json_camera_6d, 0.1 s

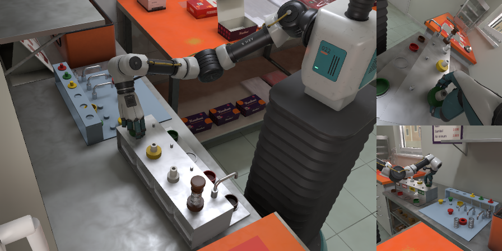R -180 14 1322, -7 74 67, 40 64 -66, 43, tips 15 17 124, 24 75 125, 7 75 125, -10 40 60, -21 40 54. Base. Camera 1834, 7 -74 -67
{"arm": {"position": [-0.180, 0.014, 1.322], "rotation": [0.913, -0.221, 0.343, 0.401, 0.639, -0.656], "gripper": 0.043, "thumb": [0.015, 0.017, 0.124], "index": [0.024, 0.075, 0.125], "middle": [0.007, 0.075, 0.125], "ring": [-0.010, 0.040, 0.060], "little": [-0.021, 0.040, 0.054]}, "base": [0.000, 0.000, 0.000]}

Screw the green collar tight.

{"arm": {"position": [-0.180, 0.013, 1.322], "rotation": [0.996, 0.085, 0.012, -0.048, 0.666, -0.745], "gripper": 0.029, "thumb": [0.015, 0.024, 0.123], "index": [0.023, 0.072, 0.125], "middle": [0.006, 0.072, 0.125], "ring": [-0.010, 0.041, 0.058], "little": [-0.021, 0.040, 0.053]}, "base": [0.000, 0.000, 0.001]}
